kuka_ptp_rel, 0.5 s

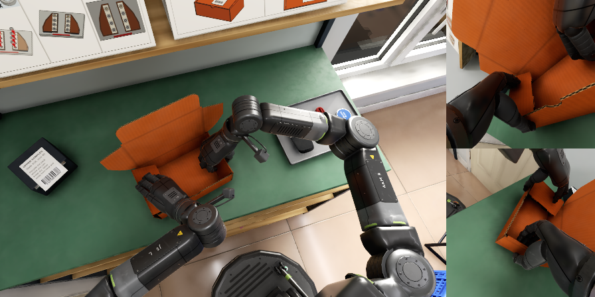R joints 91 37 -69 92 97 -81 -28, 519 -115 887, -2 -15 -99, 15 98 -15, 29, tips 15 28 124, 21 72 125, 4 73 125, -12 74 122, -28 69 109. L joints 104 24 -92 116 38 -105 83, 533 80 915, 30 29 -91, -95 -2 -31, 96, tips 16 10 123, 21 -103 125, 4 -103 125, -12 -104 122, -28 -103 103. Torso joints 177. Base. Camera 308 65 1652, 29 -26 -92, -61 -79 3

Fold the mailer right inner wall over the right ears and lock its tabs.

R: PTP_REL {A1 0.11, A2 -0.13, A3 0.03, A4 -0.08, A5 0.02, A6 -0.09, A7 0.09}
R: GRIP(10.9)
R: SET_thumb({thumb_x 0.1, thumb_y 3.4, thumb_z -0.9})
R: SET_index({index_x 0.1, index_y -2.0, index_z -0.6})
R: SET_middle({middle_x 0.0, middle_y -1.8, middle_z 0.3})
R: SET_ring({ring_x 0.1, ring_y -4.7, ring_z 0.0})
R: SET_little({little_x -0.1, little_y -1.8, little_z 0.0})
L: GRIP(83.4)
L: SET_middle({middle_x 0.0, middle_y -1.0, middle_z 0.0})
